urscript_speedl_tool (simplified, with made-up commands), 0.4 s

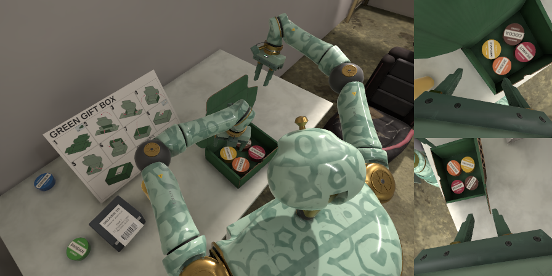R 211 650 805, -17 97 -16, -68 0 74, 40. L 71 753 555, -10 98 17, 99 12 -11, 86. Base. Camera 1835, -1 79 62, 100 1 0

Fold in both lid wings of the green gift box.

right: speedl(in_tool([0.028, 0.020, 0.005, 0.01, 0.01, 0.00]), a=5)
right: rq_move(163)
left: speedl(in_tool([0.013, -0.149, -0.155, -0.19, 0.07, 0.80]), a=5)
left: rq_move(173)
set_base([0.000, 0.000, 0.000])
